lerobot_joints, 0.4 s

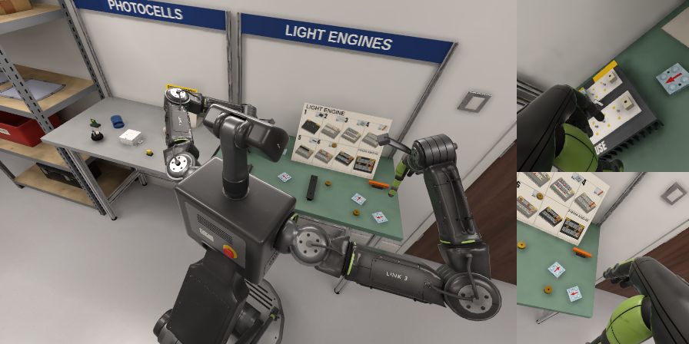R joints 119 78 -73 118 94 -99 40, 376 -331 349, 0 0 -100, 100 0 0, 96, tips 15 -12 123, 21 106 124, 4 106 125, -13 107 122, -28 104 102. L joints 114 52 -123 103 64 -62 78, 550 301 108, -3 1 -100, -95 -32 2, 36, tips 15 -11 124, 15 -82 125, 6 -43 74, -10 -40 66, -21 -39 59. Torso joints 417. Base. Camera -298 -255 870, 60 38 -70, 57 -82 5
{"right_j1.pos": 119.4, "right_j2.pos": 78.2, "right_j3.pos": -72.5, "right_j4.pos": 118.1, "right_j5.pos": 93.5, "right_j6.pos": -99.2, "right_j7.pos": 40.2, "right_grip.pos": 100, "right_thumb_x.pos": 15.0, "right_thumb_y.pos": -12.0, "right_thumb_z.pos": 123.1, "right_index_x.pos": 21.1, "right_index_y.pos": 105.7, "right_index_z.pos": 124.2, "right_middle_x.pos": 4.0, "right_middle_y.pos": 106.3, "right_middle_z.pos": 125.3, "right_ring_x.pos": -12.5, "right_ring_y.pos": 106.7, "right_ring_z.pos": 121.6, "right_little_x.pos": -28.1, "right_little_y.pos": 104.4, "right_little_z.pos": 102.2, "left_j1.pos": 113.7, "left_j2.pos": 51.9, "left_j3.pos": -123.2, "left_j4.pos": 103.0, "left_j5.pos": 64.2, "left_j6.pos": -62.1, "left_j7.pos": 77.8, "left_grip.pos": 37, "left_thumb_x.pos": 14.6, "left_thumb_y.pos": -11.5, "left_thumb_z.pos": 124.4, "left_index_x.pos": 14.7, "left_index_y.pos": -81.8, "left_index_z.pos": 125.5, "left_middle_x.pos": 6.1, "left_middle_y.pos": -43.1, "left_middle_z.pos": 74.5, "left_ring_x.pos": -10.0, "left_ring_y.pos": -40.4, "left_ring_z.pos": 66.1, "left_little_x.pos": -21.1, "left_little_y.pos": -39.4, "left_little_z.pos": 59.3, "t1.pos": 417.3, "forward.pos": 0.0, "left.pos": 0.0, "turn_left.pos": 0.0}

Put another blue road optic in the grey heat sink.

{"right_j1.pos": 119.5, "right_j2.pos": 78.3, "right_j3.pos": -72.4, "right_j4.pos": 118.3, "right_j5.pos": 93.7, "right_j6.pos": -99.4, "right_j7.pos": 40.5, "right_grip.pos": 100, "right_thumb_x.pos": 14.9, "right_thumb_y.pos": -12.0, "right_thumb_z.pos": 123.1, "right_index_x.pos": 21.1, "right_index_y.pos": 105.6, "right_index_z.pos": 124.3, "right_middle_x.pos": 3.9, "right_middle_y.pos": 106.3, "right_middle_z.pos": 125.3, "right_ring_x.pos": -12.6, "right_ring_y.pos": 106.7, "right_ring_z.pos": 121.6, "right_little_x.pos": -28.2, "right_little_y.pos": 104.3, "right_little_z.pos": 102.2, "left_j1.pos": 113.8, "left_j2.pos": 52.1, "left_j3.pos": -123.3, "left_j4.pos": 103.3, "left_j5.pos": 64.0, "left_j6.pos": -62.2, "left_j7.pos": 77.9, "left_grip.pos": 38, "left_thumb_x.pos": 14.6, "left_thumb_y.pos": -11.5, "left_thumb_z.pos": 124.4, "left_index_x.pos": 14.7, "left_index_y.pos": -82.4, "left_index_z.pos": 125.5, "left_middle_x.pos": 6.1, "left_middle_y.pos": -43.1, "left_middle_z.pos": 74.6, "left_ring_x.pos": -10.0, "left_ring_y.pos": -40.5, "left_ring_z.pos": 65.6, "left_little_x.pos": -21.6, "left_little_y.pos": -39.7, "left_little_z.pos": 59.2, "t1.pos": 417.3, "forward.pos": -25.4, "left.pos": -86.6, "turn_left.pos": -10.3}
